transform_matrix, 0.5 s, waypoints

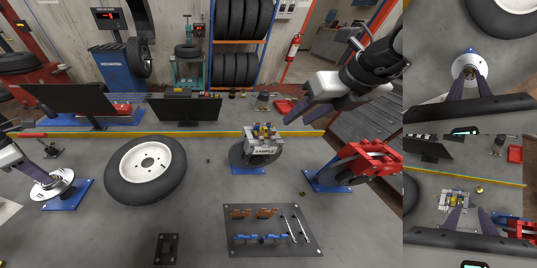R 479 -291 1129, 43 0 -90, 1 -100 0, 50. L 396 554 938, 0 0 -100, -53 -85 0, 34. Base. Head 0 43. Camera 153 0 1375, 73 0 -68, 0 -100 0
right matrix: 0.905 0.007 0.426 0.479 0.008 -1.000 0.000 -0.291 0.426 0.004 -0.905 1.129; gripper: 0.050
left matrix: 0.846 -0.533 -0.001 0.396 -0.533 -0.846 -0.004 0.554 0.001 0.004 -1.000 0.938; gripper: 0.034
base: 0.000 0.000 0.000
head: -0.001 0.749

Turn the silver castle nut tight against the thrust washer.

right matrix: 0.905 0.007 0.425 0.479 0.008 -1.000 0.000 -0.291 0.425 0.004 -0.905 1.129
left matrix: 0.878 0.479 -0.010 0.396 0.479 -0.878 -0.009 0.554 -0.013 0.003 -1.000 0.939
